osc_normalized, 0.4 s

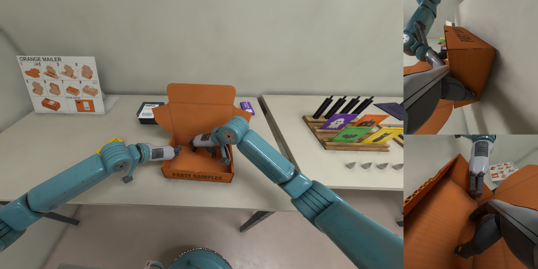R 523 28 20, 16 -5 -99, 30 95 0, 74, tips 15 2 124, 21 91 125, 4 91 125. L 514 175 32, 71 8 -70, -11 99 0, 6, tips 14 -46 125, 21 -66 124, 4 -68 124. Base. Head 5 47. Camera 182 7 501, 68 6 -73, 9 -100 0

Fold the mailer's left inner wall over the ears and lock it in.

[-0.010, -0.028, 0.330, 0.000, -0.001, -0.008, -0.62, 0.002, -0.009, 0.004, 0.001, 0.010, -0.003, 0.000, 0.010, 0.000, -0.099, -0.012, 0.293, -0.008, 0.019, 0.020, 0.71, 0.000, 0.066, 0.001, 0.000, -0.038, 0.002, 0.000, -0.035, 0.002, 0.000, 0.000, 0.000, 0.000, 0.000]
